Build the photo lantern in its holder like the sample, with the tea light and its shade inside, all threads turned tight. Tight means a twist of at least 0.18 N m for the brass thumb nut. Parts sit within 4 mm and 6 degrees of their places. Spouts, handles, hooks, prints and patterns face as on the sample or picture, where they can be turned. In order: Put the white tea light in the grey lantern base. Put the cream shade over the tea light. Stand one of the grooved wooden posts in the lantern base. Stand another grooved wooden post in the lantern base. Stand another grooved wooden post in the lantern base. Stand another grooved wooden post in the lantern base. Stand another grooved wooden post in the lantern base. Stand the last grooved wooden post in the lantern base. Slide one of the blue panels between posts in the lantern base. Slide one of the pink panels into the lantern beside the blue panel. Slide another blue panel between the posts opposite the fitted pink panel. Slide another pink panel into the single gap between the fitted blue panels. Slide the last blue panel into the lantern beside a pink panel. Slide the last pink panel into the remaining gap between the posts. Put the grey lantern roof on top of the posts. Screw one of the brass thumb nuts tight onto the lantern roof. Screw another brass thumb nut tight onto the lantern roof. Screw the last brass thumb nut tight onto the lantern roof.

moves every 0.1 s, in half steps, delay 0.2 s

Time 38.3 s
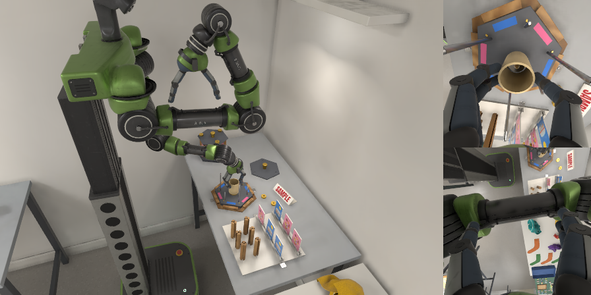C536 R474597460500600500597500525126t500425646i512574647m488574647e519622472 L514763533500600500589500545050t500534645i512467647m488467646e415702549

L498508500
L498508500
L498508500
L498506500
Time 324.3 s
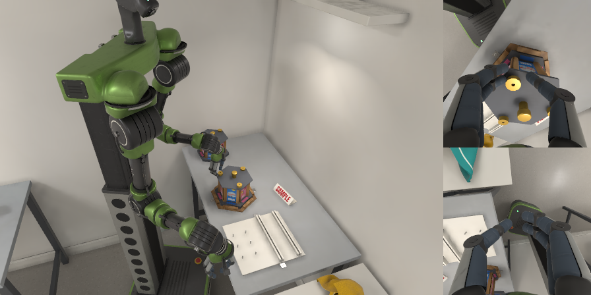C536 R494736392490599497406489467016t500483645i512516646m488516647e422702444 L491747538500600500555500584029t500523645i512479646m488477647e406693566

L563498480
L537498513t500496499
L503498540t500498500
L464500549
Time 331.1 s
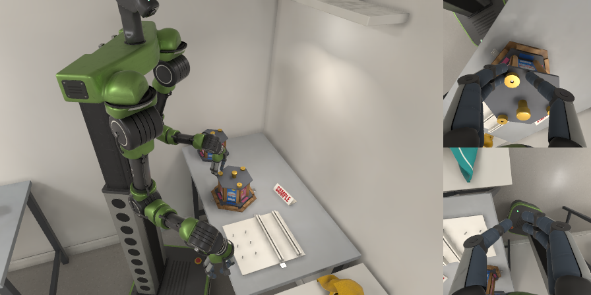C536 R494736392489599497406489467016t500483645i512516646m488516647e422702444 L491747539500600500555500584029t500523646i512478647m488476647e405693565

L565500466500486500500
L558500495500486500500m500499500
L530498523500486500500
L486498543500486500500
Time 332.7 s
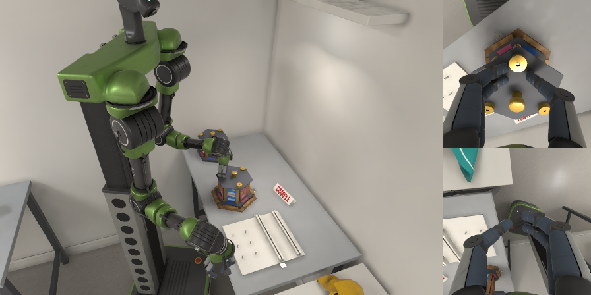C536 R494736391489599497406489467016t500483645i512516646m488516647e422702444 L501747536500600500524500597029t500523646i512476647m488478647e418699556

L475500494502488500500i500510498
L491502487502492502500i500510497m500501499
Lt500495500i500504498m500502499
L498500498500500500500i500500499
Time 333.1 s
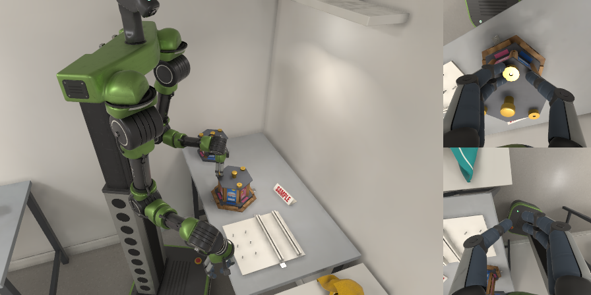C536 R494736392489599497406489467016t500483645i512516646m488516647e422702444 L496747537501600500516500599030t500523646i512476647m488476647e416698558

L500498500500504500500t500494500i500498501
Lt500498499i500501500m500502499
L498500500500506500500t500492497i500507499m500508498
L498500500t500486493i500514496m500514496
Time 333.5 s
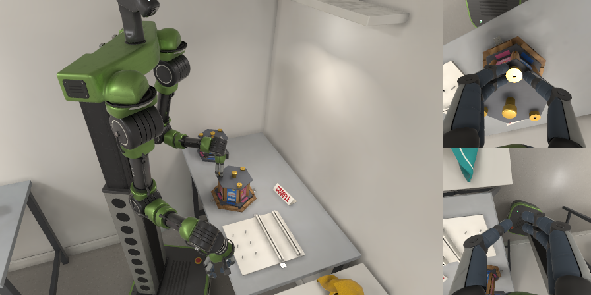C536 R494736392489599497406489466016t500483645i512516646m488516647e422702444 L495747537500600501516499599023t500518646i512477646m488477647e416698558

Li500512496
Lt500486494i500512496m500513496
Lt500485494i500513496m500515496
Lt500483492i500515495m500516494
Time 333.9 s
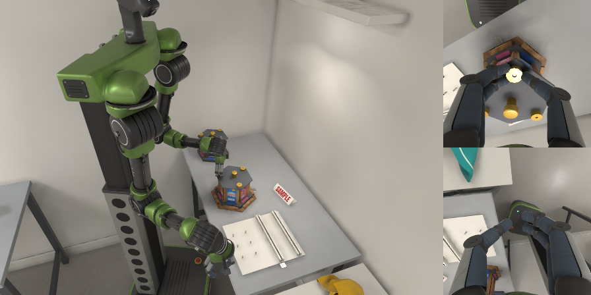C536 R494736392489599497406489467016t500483645i512516646m488516647e422702444 L495747537500600500518500598018t500515644i512481646m488480646e416698559

Lt500481491i500516495m500518494
L498498500500510500500
L500498500500528500500
L500498500500546500500i500516494
L500498500500558500500
L500498500500564500500
L500498500500568498500
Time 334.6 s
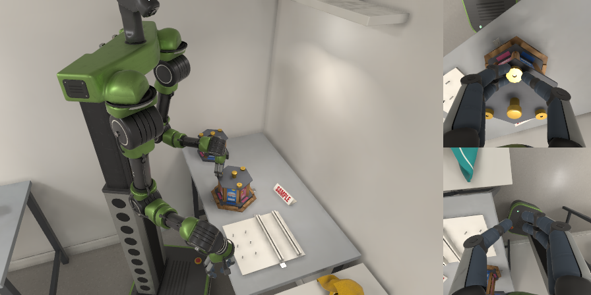C536 R494736392489599497406489467016t500483645i512516646m488516647e422702444 L496747537500600500534500594017t500515644i512481646m488481646e413697560

L500498500500568498500
L498498500500568498500
L498498500500568500500
L498498500502568500500
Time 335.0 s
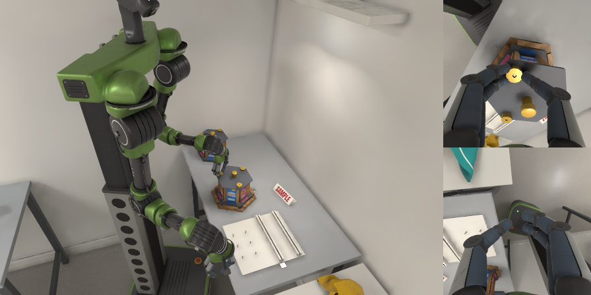C536 R494736392489599497406489467016t500483645i512516646m488516647e422702444 L496747537500600500567500574018t500515644i512481646m488481646e406694563

L498498500502560498500
L496498504500546498500i500519493m500514494
L497500506500534498500
L497500506500526500500
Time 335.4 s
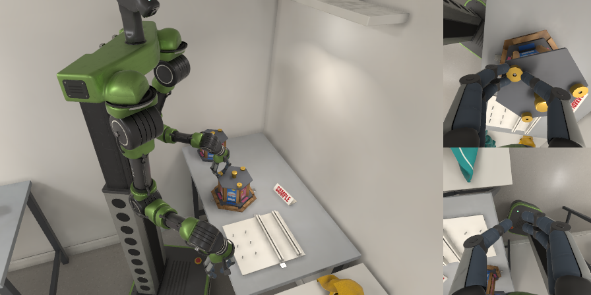C536 R494736391489599497406489467016t500483645i512516646m488516647e422702444 L496747536500600501590499544016t500514643i512479646m488484646e401691563

L496500504500524500500
L496500504500522500500
L494500505500524500500
L495502506500524502500
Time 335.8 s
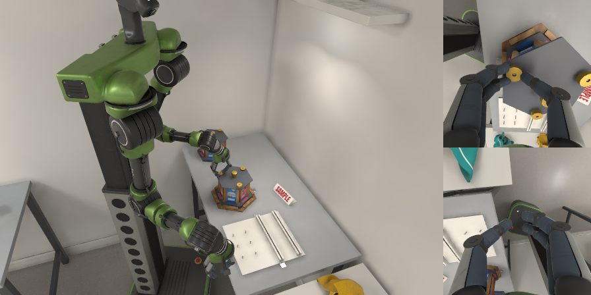C536 R494736391489599497406489467016t500483645i512516646m488516647e422702444 L496747536501600500596499530016t500514643i512480646m488483646e398690561

L495502506500524502500t500484493i500520492
L498500502500500500500
hold
hold
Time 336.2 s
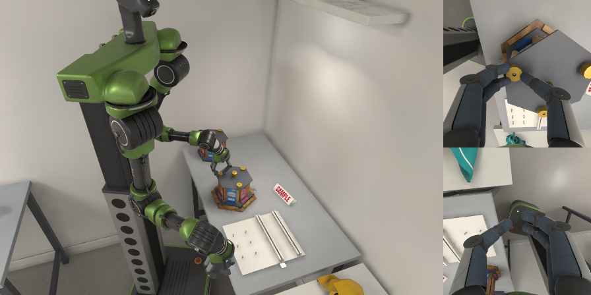C536 R494736391489599497406489467016t500483645i512516646m488516647e422702444 L496747536501600500598499517015t500514643i512480646m488483646e396689560

hold
hold
L500500500500500500500
hold
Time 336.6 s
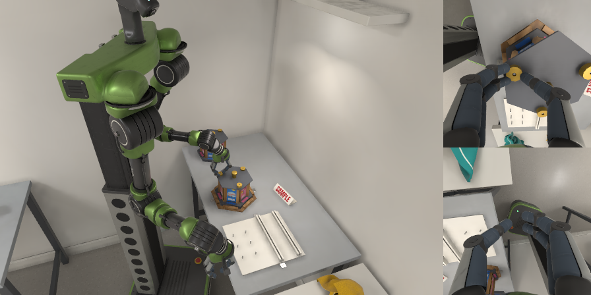C536 R494736392489599497406489467016t500483645i512516646m488516647e422702444 L496747536502600500598498522015t500514643i512480646m488483646e397689561

hold
hold
hold
L500500500500500500500
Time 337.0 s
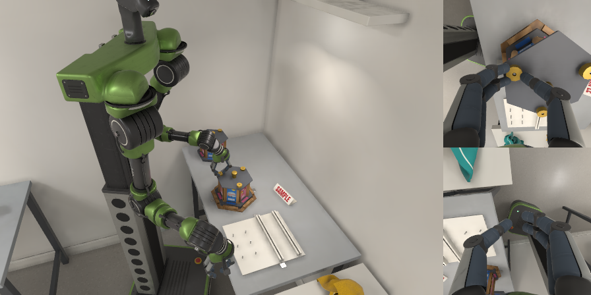C536 R494736392489599497406489467016t500483645i512516646m488516647e422702444 L496747536502600500598498522015t500514643i512480646m488483646e397689561

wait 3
L498500502500498502500t500491497i500513496m500509497
L498498502500496502500t500498500i500502500m500502500
L498498502500496502500t500501500i500499500m500499500
Lt500502500i500498500m500498500
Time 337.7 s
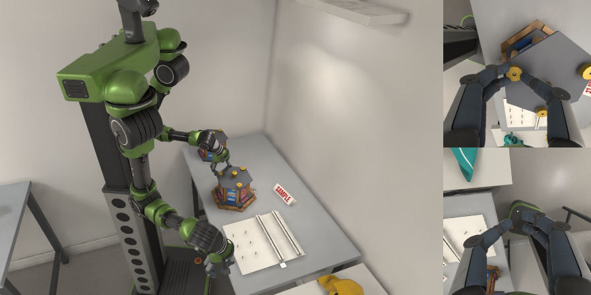C536 R494736392489599497406489467016t500483645i512516646m488516647e422702444 L496747536502600500597498523016t500514643i512480646m488483646e397690561

L498500502t500503499i500497499m500497499
L498498502t500503500i500497500m500497500
L498494502500502500500t500503500i500497500m500497500
L500484502500504500500i500499500m500498500
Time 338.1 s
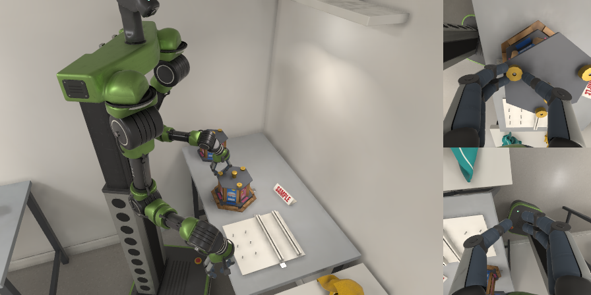C536 R494736392489599497406489467016t500483645i512516646m488516647e422702444 L496747536501600500597499524022t500517643i512477646m488480646e398690561

L505468512500500500500t500501500i500501500
L512454527500490500500t500506501i500498500m500496500
L527444552500476500500t500515501i500490500m500488500
L541442577500464500500t500518502i500487500m500486501
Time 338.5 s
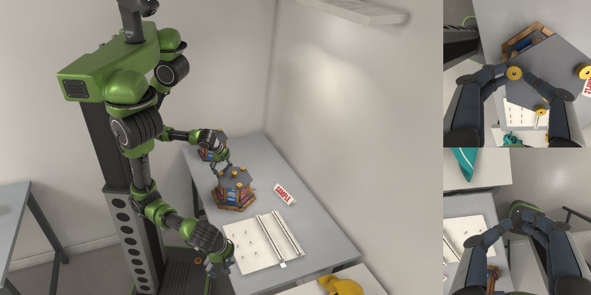C536 R494736392489599497406489467016t500483645i512516646m488516647e422702444 L497743537501600500597499524026t500519643i512475647m488477646e397690559

L551442598500454502500t500514501
L558444611500448502500m500494500
L560444617500444502500
L560444617500444502500t500502500
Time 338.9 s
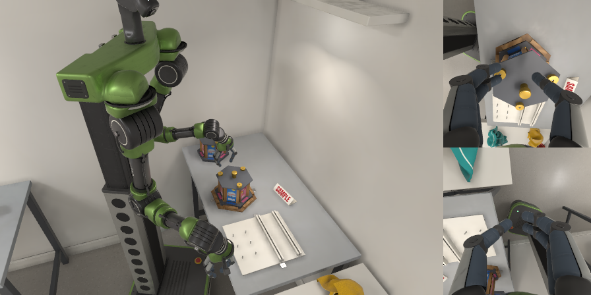C536 R494736392490599497406489467016t500483645i512516646m488516647e422702444 L504733550501600500590499544056t500537645i512464647m488464647e405695545

L558446615500446502500m500499500
L554448608502450502500
L542458587502458502500
L529470562502470500500
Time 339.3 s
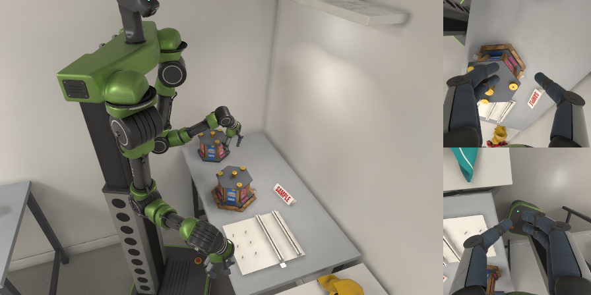C536 R494736392489599497406489467016t500483645i512516646m488516647e422702444 L514724569500600499571501570059t500539645i512463647m488463647e426701540

L515482535502482500500
hold
hold
hold
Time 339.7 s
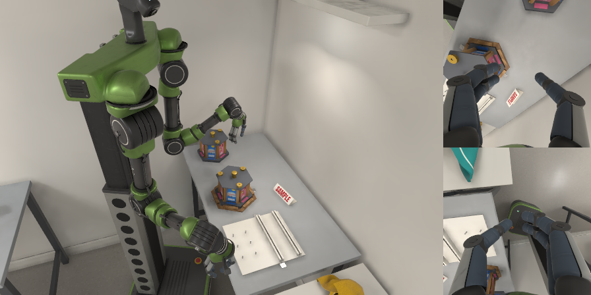C536 R494736392489599497406489467016t500483645i512516646m488516647e422702444 L520720580500600500558501581060t500539645i512463647m488462647e436703542

hold
hold
hold
hold
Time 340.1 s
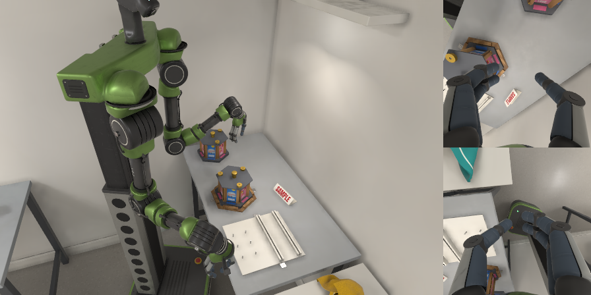C536 R494736392489599497406489467016t500483645i512516646m488516647e422702444 L519719580499600500558500582060t500539645i512463647m488462647e436703542

hold
hold
hold
hold
